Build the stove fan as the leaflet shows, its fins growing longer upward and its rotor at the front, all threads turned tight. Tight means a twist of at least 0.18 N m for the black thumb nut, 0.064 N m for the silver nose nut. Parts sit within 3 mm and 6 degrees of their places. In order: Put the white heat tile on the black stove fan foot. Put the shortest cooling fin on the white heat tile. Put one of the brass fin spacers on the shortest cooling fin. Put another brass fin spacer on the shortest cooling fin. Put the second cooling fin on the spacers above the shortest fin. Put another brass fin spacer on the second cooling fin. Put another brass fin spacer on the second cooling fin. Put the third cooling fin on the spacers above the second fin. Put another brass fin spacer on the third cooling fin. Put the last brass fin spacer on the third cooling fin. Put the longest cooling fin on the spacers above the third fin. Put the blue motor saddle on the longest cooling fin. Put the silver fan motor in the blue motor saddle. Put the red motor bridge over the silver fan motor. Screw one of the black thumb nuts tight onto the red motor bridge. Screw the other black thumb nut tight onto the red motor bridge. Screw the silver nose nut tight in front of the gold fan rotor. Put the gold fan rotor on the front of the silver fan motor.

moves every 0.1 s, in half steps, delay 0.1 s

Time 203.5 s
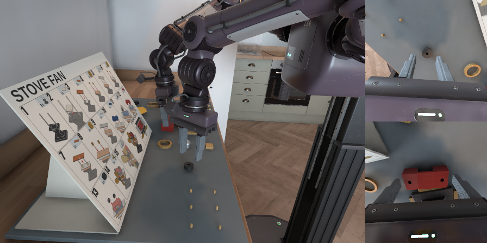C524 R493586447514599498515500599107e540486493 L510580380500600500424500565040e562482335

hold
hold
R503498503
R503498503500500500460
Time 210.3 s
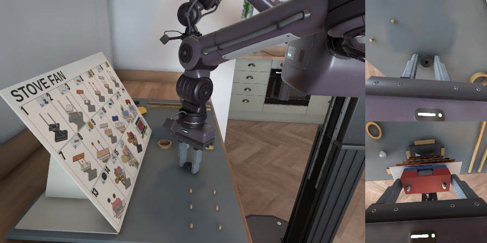C524 R514550448514599500501500600105e550461506 L509590380500600500424500565026e560488335

hold
hold
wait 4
L503498505
hold
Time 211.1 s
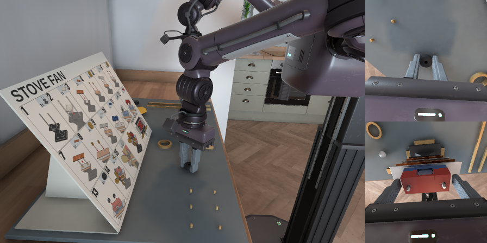C524 R514550448514599500501500600105e551460507 L509590380500600500424500565025e560488335

hold
hold
R501490502 L503488505500498500500
R499478504 L502472509500494500500
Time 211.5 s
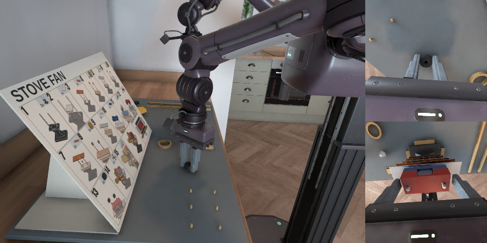C524 R514550448514599500501500600105e551460507 L509590380500600500424500565025e560488336

R491468510499498502500 L502450528500476500500
R479464521496494505500 L503434551498458499500
R451478546491484510500 L506424571498442499500
R427500570487476515460 L506418585500432500500e473454546
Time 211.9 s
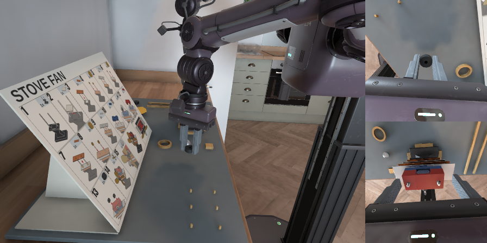C524 R510543450511599498497502600105e553458507 L510578388500600500411500545025e559485337

R415516581486472519460 L502418590500428500500e475432561
R412526582487472521460 L502420590500426500500e481424569
R414536578487472521500e488536547 L507422588501426498500e489428572
R417544575489470522460e480556552 L507422588502426499500e491442572
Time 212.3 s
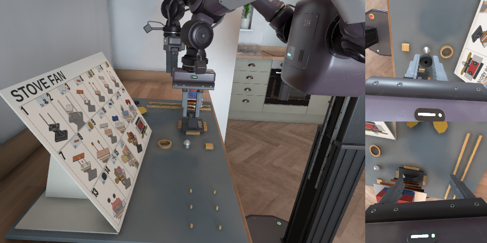C524 R493547466500600491479509597093e553459518 L510563405499600499400499499025e554472349

R419552574491470524462e478568552 L504426589500426500500e492448575
R420556572491472524500e482568545 L504430591500426500500e496448582
R422562572492472525500e483570537 L505440595500426500500e499456585
R423566567494472525500e484574531 L506454592502430501500e495472580
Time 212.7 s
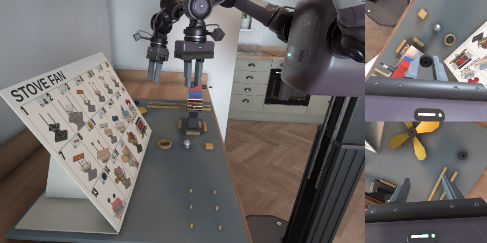C524 R472560485485597480453510588064e550472530 L511544428500600499420499439025e554459366

R426570563494472527500e485574521 L504478570502444501500e488494559
R432570559494474525500e486566511 L502500540502462501500
R449556543498480520500e487554500 L504506516500482500500
R468536524500486515500e490540497 L502502501
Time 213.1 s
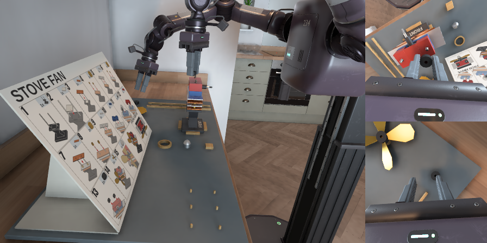C524 R456576500473592472435503576040e548486536 L511541442500600499448499415025e553456378

R485516508499492510500e493528496 L503500497502500501500
R498502499499498504500 L505498497
L505498497
hold
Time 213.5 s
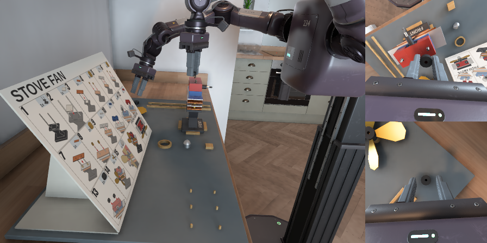C524 R453579502469590471431500572040e547492537 L512541442500600500448500415025e552456379

hold
hold
R503498497 L501500496
R502498492 L502500494
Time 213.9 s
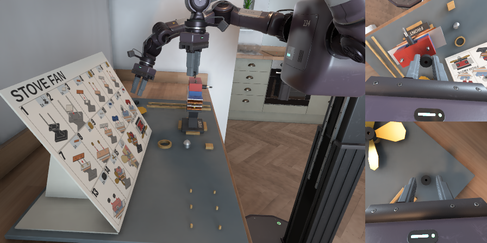C524 R453579502469590471431500572040e547492536 L511541442500600500448500415025e552456379

hold
R504496495
hold
hold
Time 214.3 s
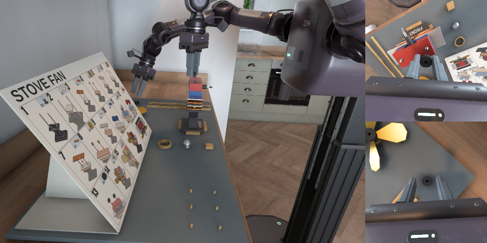C524 R453579501469590471431500572040e547492536 L511541441500600500448500415025e552456379

L513500491
L523502486
L521504485
L514504489
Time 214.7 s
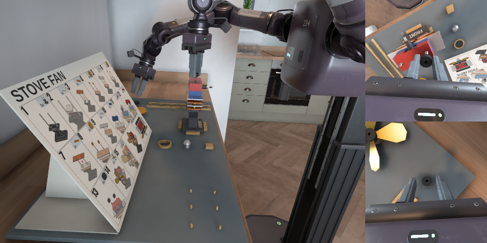C524 R453579501469590471431500572040e547492536 L514542440500600500448500415025e553456376

L507504496
hold
L502500499
hold
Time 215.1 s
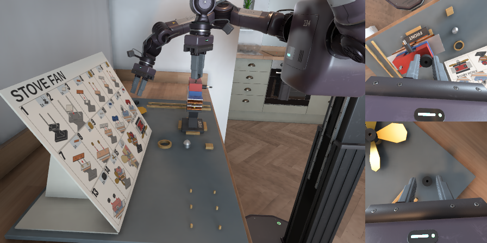C524 R453579501469590471431500572040e547492536 L515543439500600500448500415025e553457375

L503498497500498500500
hold
R502498499 L503500497
L503504497
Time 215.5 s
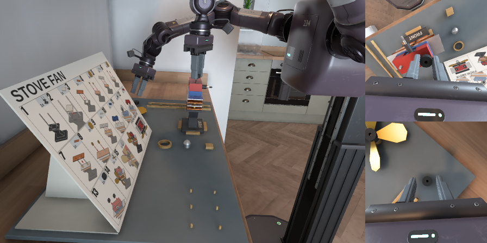C524 R453579501469590471431500572040e547492536 L515543439500600500449500414025e553457375

L502508499
L502512499
L502510499
hold
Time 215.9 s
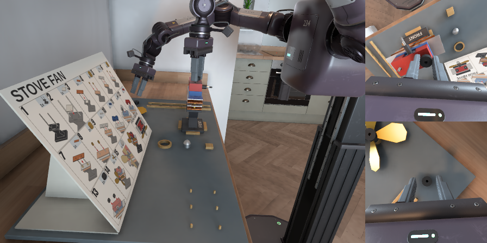C524 R452579501469590471431500572040e547492536 L515545439500600500449500414025e552458375

hold
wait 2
L503500497500548500500e506488508
L503500497500596500500
L501500496499612502500
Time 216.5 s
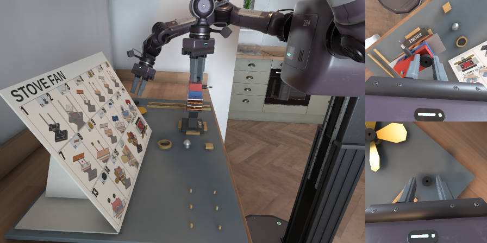C524 R452579501469590471431500572040e547492536 L515545439500600500429500430025e553457375

L501500496499614502500e516478517
L501500498499614502500
L501500498499614502500e517478520
L502500499499614502500
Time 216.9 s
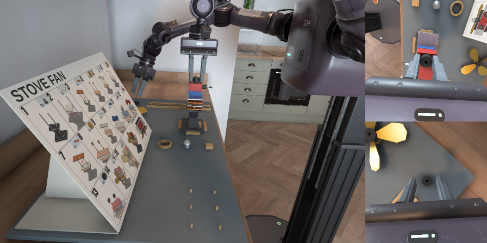C524 R453579501469590471431500572040e547492536 L515545439500600500400500498025e556452378

L502500499499614502500e519478520
L502500499500614500500
L502500499500614500500
L502500499499612502500e507492512
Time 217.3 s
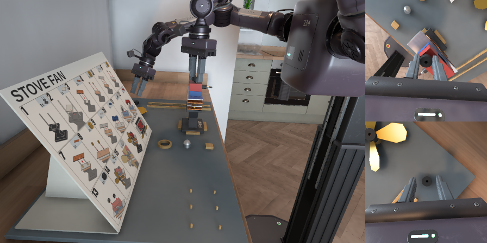C524 R452579501469590471431500572040e547492536 L514545439500600500443500582025e561446382

L502500499500614500500e499502504
L502500499500614500500e495504503
L504500499500614500500e497500503
L504500499500614500500e495502503
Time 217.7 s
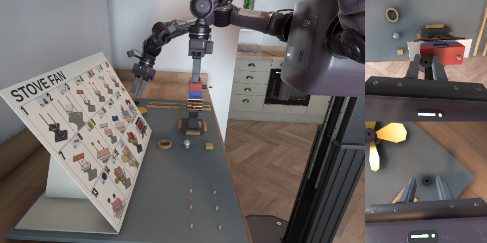C524 R452579501469590471431500572040e547492536 L514545439499600500527500596025e562445383

L504500499500614500500e492508500
L504500499500612500500e494506500
L505500497500614500500e496502505
L505500497500614500500e496502505
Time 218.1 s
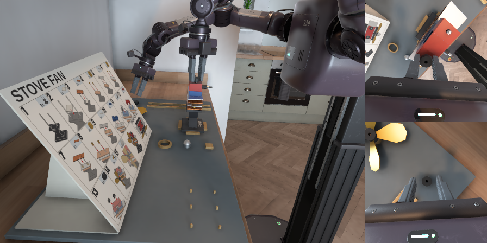C524 R452579501469590471431500572040e547492536 L514545439500600500591500542025e562445383

L505500497500614500500e495504503
L505500497500614500500e496502505
L505500497500614500500e496502505
L503500497500614500500
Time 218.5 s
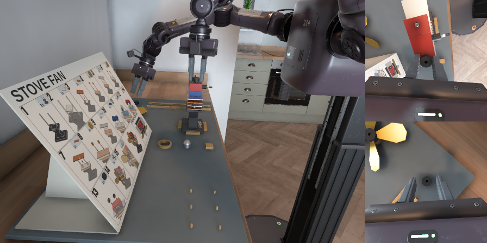C524 R452579501469590471431500572040e547492536 L515545439500600500590500457025e563445383

L503500497500606500500
L503500497499566502500
hold
hold
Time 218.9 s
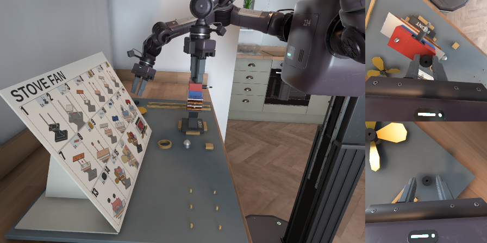C524 R453579501469590471431500572040e547492536 L515545439500600500549500413025e565443385

L503500497500500500500
hold
L503500497500500500510
L503500497500500500508
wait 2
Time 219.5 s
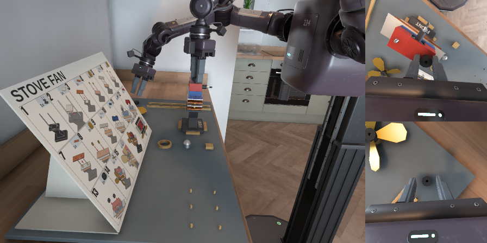C524 R453579501469590471431500572040e547492536 L515545439500600500548500412028e565443385

L502498499500492500500
L502498499500452500500
L501498498500410500500
L501498498500392500500
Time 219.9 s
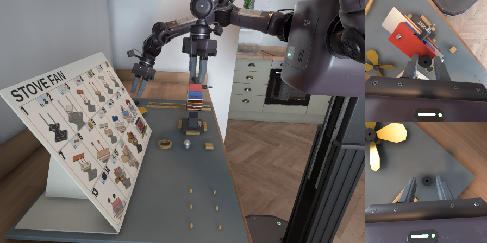C524 R453579501469590471431500572040e547492536 L515545439500600500569500428033e564443384

L501498498500390500500
L503498497500390500500
L502498499500390500500
L502498499500390500500
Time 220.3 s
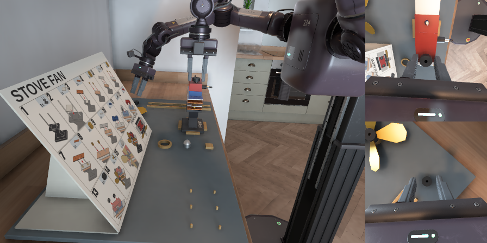C524 R452579501469590471431500572040e547492536 L515545439500600500600500504033e559449380

L502498499499390502500e482522490
L503500497500388500500
L503500497500388500500
L501498498500390500500
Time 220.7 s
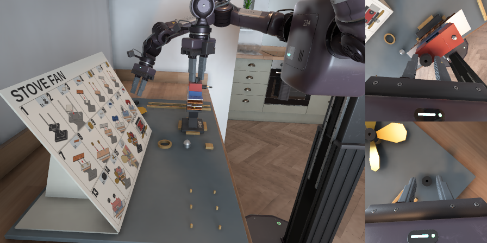C524 R453579501469590471431500572040e547492536 L515545439500600500563500578033e555454376

L501498498500390500500e484520497
L502498499500390500500e495506503
L504498499500390500500e497504503
L505498497500390500500e500498506
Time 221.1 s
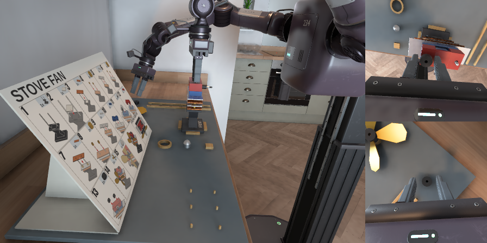C524 R452579501469590471431500572040e547492536 L514545439500600500483500599033e552457375

L503500497500388500500
L502500499500388500500e496502505
L501500498500388500500e498500506
L503498497500390500500e500498506
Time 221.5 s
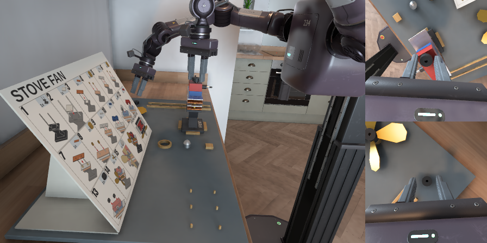C524 R452579501469590471431500572040e547492536 L515545439500600500415500552033e552458375

L502498499500390500500e498502506
L502498499500390500500e498500506
L502500499500388500500e497504503
L503500497500388500500e497502503
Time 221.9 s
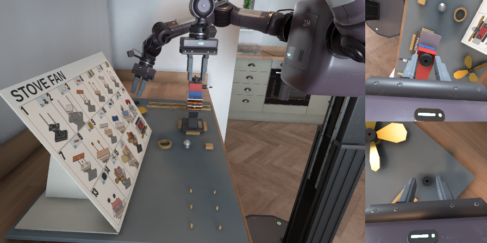C524 R453579501469590471431500572040e547492536 L514545439500600500405500470033e552457375

L503500497500398500485
L502498499500436500500
hold
hold
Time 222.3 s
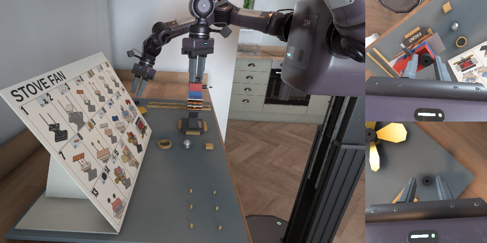C524 R452579501469590471431500572040e547492536 L514545439500600500438500421033e551459375

hold
L503498497
L503498497502508501500
L503498497502544501500e506490506
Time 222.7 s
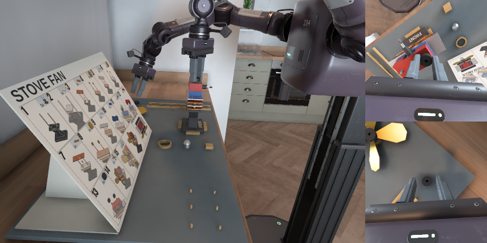C524 R452579501469590471431500572040e547492536 L514545439500600500438500422024e551459375

L503498497500586500500
L503498497500604500500
L503498497500606500500e514478517
L503498497500608500500
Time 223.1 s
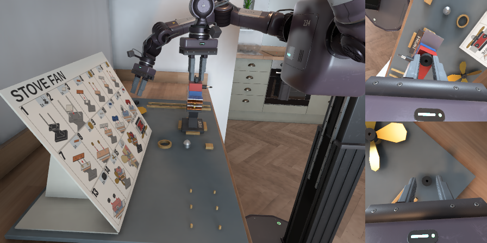C524 R453579501469590471431500572040e547492536 L515545439500600500403500474024e553456376

L503498497499608502500
L503498497499606502500e517478520
L503498497499606502500
L503498497499608502500
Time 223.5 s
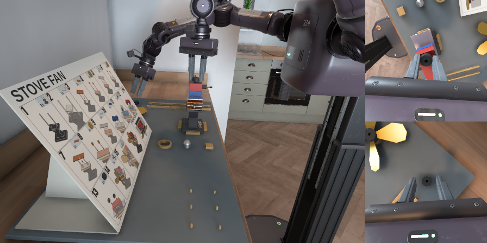C524 R452579501469590471431500572040e547492536 L515545439500600500410500544024e557450379

L501498496499608502500e518480522
L501498498500606500500
L501498498500606500500e509490513
L501498498501606502500e499500504
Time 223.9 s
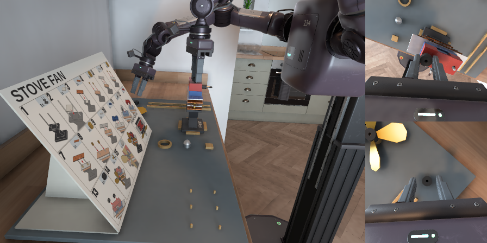C524 R453579501469590471431500572040e547492536 L515545439500600500481500598024e562446382

L501498498502606501500e499500504
L501498498502608501500e497502503
L502498499501608502500e494506500
L502498499501606502500e497502503
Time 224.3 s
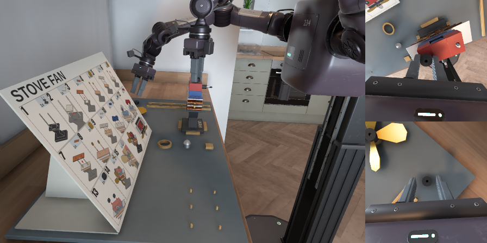C524 R453579501469590471431500572040e547492536 L515545439500600500559500581024e562445383

L502498499500606500500e496502505
L502498499500606500500e493506502
L502498499500606500500e496502505
L502498499500608500500e496502505
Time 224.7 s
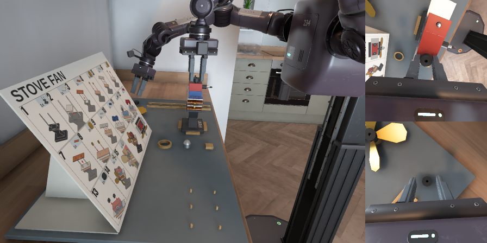C524 R452579501469590471431500572040e547492536 L515545439500600500599500512024e562445382

L502498499500608500500e495506503
L502498499500606500500e498502506
L502498499500600500500e496502505
L502498499500562500500
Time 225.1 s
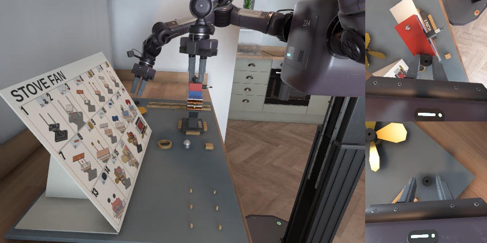C524 R452579501469590471431500572040e547492536 L515545439500600500577500436024e563445383

hold
hold
L502498499500500500500
L502498499500500500510
L502498499500500500508
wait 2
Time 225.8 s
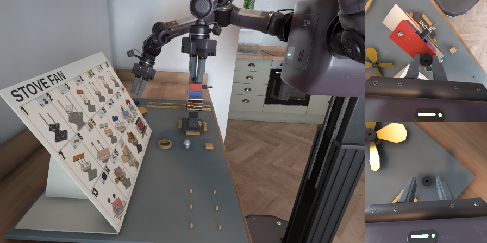C524 R453579501469590471431500572040e547492536 L515545439500600500564500424024e563445383

hold
hold
L503500497500492500500
L503500497500454500500
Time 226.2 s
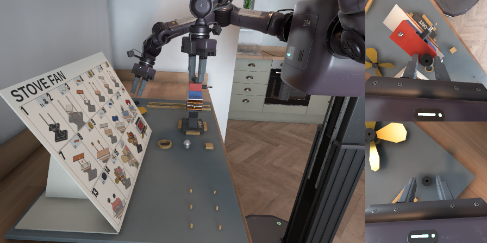C524 R453579501469590471431500572040e547492536 L514545439500600500565500424032e563445383

L503500497500414500500
L502500499502396501500
L502500499502392501500
L503498497500392500500
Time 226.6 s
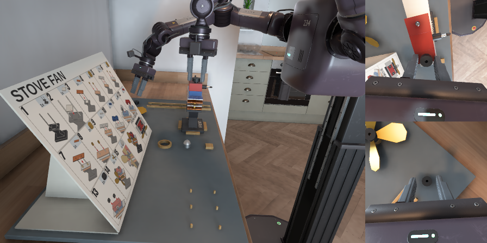C524 R452579501469590471431500572040e547492536 L514545439500600501598500479032e559448380

L503498497500394500500
L504498499500394500500
L504498499500392500500
L502500499500392500500
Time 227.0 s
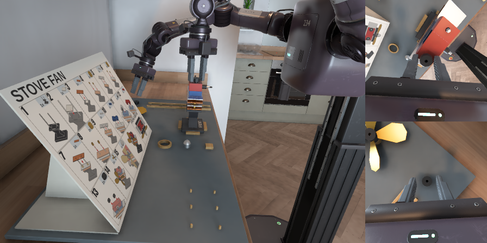C524 R453579501469590471431500572040e547492536 L515545439500600500582500557032e555454376

L502500499500392500500e484520497
L502498499500392500500e493508502
L502498499500392500500e497504503
L502498499500394500500e499502504
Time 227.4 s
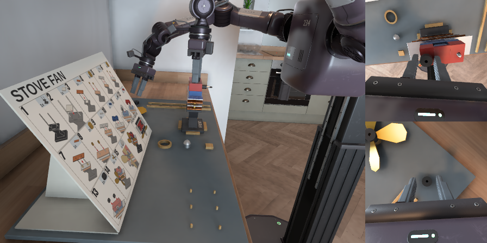C524 R452579501469590471431500572040e547492536 L515545439500600500512500599032e552458375

L503500497500394500500e497502503
L503500497500392500500e497500503
L502498499500392500500e496502505
L502498499500392500500e498502506
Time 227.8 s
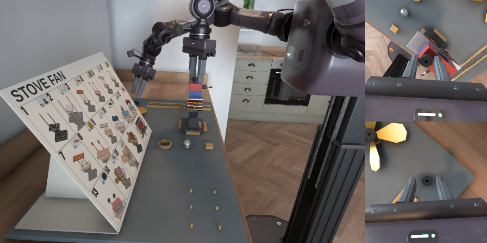C524 R452579501469590471431500572040e547491536 L515545439500600500436500577032e552458375

L502500499500392500500e497504503
L502498499500392500500e499502504
L503498497500392500500e497502503
L503500497500392500500e497502503
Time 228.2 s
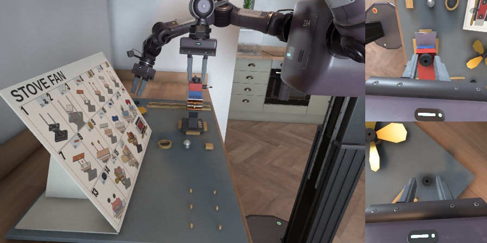C524 R452579501469590471431500572040e547492536 L514545439500600500400500504032e552458375

L502500499500392500500e497502503
L504498499500392500500e500498506
L504498499500400500485e499502504
L503500497500438500500
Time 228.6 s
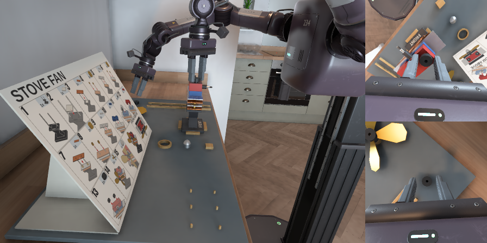C524 R452579501469590471431500572040e547492536 L515545439500600500422500437032e552457375

hold
L502498499502498501500
hold
hold
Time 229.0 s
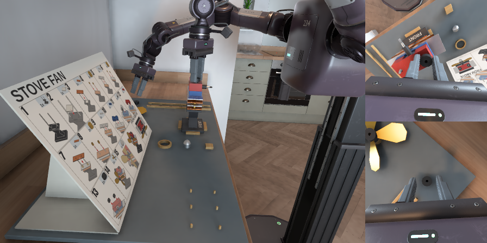C524 R452579501469590471431500572040e547492536 L515545439500600500443500418025e552458375

L502498499500508500500
L502498499500546500500
L502498499500586500500e509482511
L502498499500602500500
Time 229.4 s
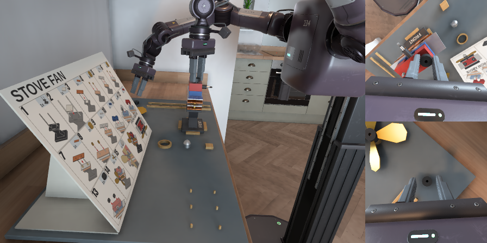C524 R452579501469590471431500572040e547492536 L515545439500600500424500434025e552457375

L502498499500606500500e514478515
L502498499500608500500
L502498499500608500500
L502498499500606500500e517478520
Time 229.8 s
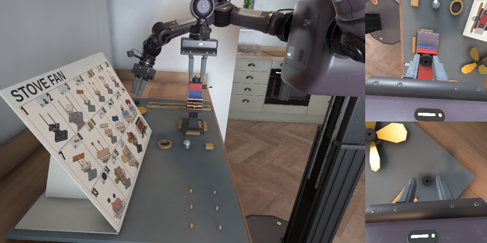C524 R453579501469590471431500572040e547492536 L515545439500600500400500500025e556452378

L502498499500606500500
L502498499500606500500
L502498499500606500500e518480522
L502498499500608500500e513486519
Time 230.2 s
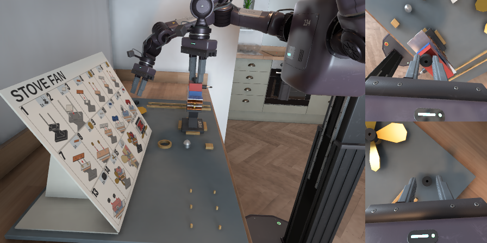C524 R453579501469590471431500572040e547492536 L515545439500600500439500579025e560448381

L502498499499608502500
L502498499499606502500e498500506
L502498499500606500500e492508500
L502498499500606500500e497504503
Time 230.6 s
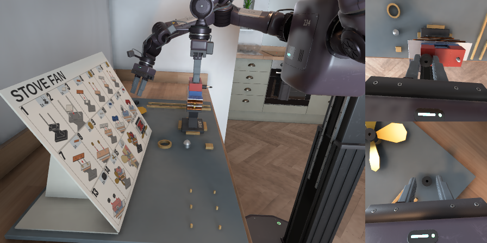C524 R452579501469590471431500572040e547492536 L515545439500600500517500599025e562445383

L502498499500606500500e497502503
L502498499500608500500e494504500
L503498497500608500500
L503498497500606500500e497502503
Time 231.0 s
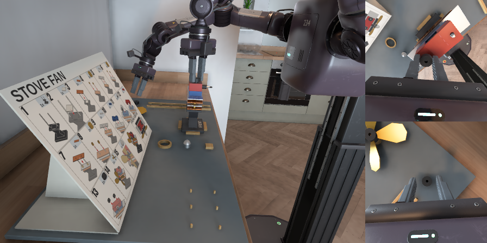C524 R452579501469590471431500572040e547492536 L515545439500600500584500555025e562445383

L503498497500606500500e490508497
L503498497500608500500
L503498497502606501500e498502506
L502498499500606500500e490508499
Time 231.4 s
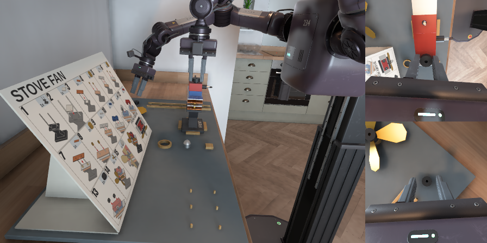C524 R452579501469590471431500572040e547492536 L515546439500600500597500476025e563445383

L502498499500600500500
L503498497502562501500e498500506
hold
L502498499500504500500
